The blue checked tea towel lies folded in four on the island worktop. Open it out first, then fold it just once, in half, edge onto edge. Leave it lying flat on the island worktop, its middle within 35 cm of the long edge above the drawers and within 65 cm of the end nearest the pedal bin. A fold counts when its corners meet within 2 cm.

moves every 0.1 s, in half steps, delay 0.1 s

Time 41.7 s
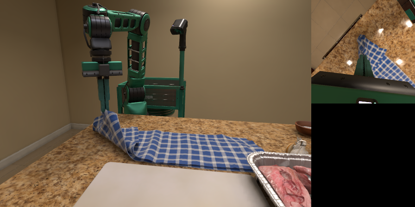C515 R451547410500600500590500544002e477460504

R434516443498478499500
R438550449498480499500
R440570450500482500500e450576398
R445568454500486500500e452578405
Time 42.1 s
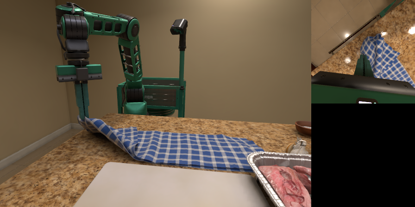C515 R437555398500600501582499557002e466469489

R452568459500490500500
R460562466
R471548475
R482530486497500501500
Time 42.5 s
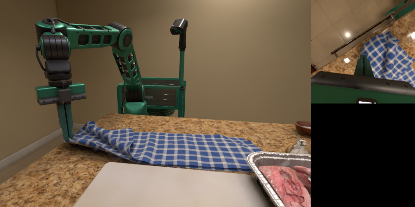C515 R428569389501600501580499561002e460479478

R491516494
hold
hold
hold
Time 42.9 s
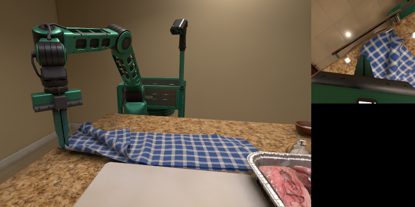C515 R427571388500600500580500560002e460480477

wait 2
R502496505500500500540
R502492505500500500540
R502488505499500502540
R504484506499498502540
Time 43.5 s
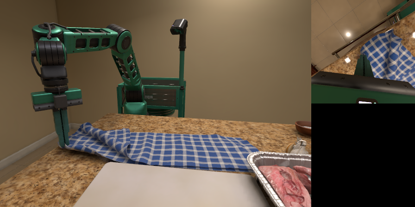C515 R427570388500600500580500560019e460480478

R505480509500498500540
R505480509500500500540
R504486506500500500540
R502496505500500500540
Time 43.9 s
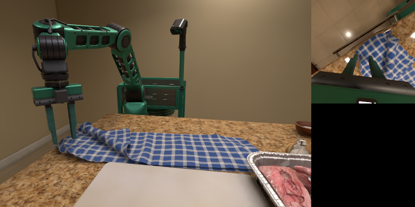C515 R428566389500600500579500561075e459478479

hold
hold
hold
hold
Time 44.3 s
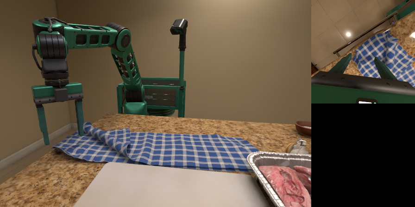C515 R428566389500600500580500561099e459478479

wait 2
R502514505
R501530503
R494540498
R485536494
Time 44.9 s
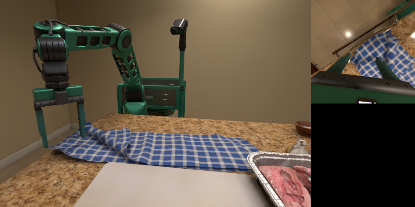C515 R428570388500600500580500561099e461480477

R473522482
R461508474
R455500471
R456500469
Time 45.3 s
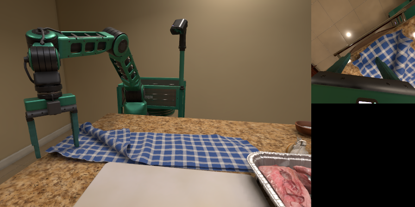C515 R421574383500600500579500561099e451487473

R456500469
R454500469
R455500471
R457496472
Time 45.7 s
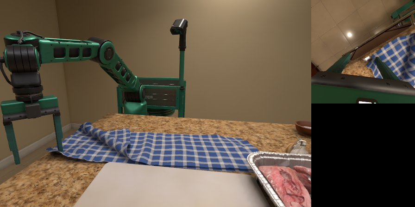C515 R411574376500600500579500561099e436498469

R466470478
R480446490499502502500
R512436513499510502500
R545444538500520500500
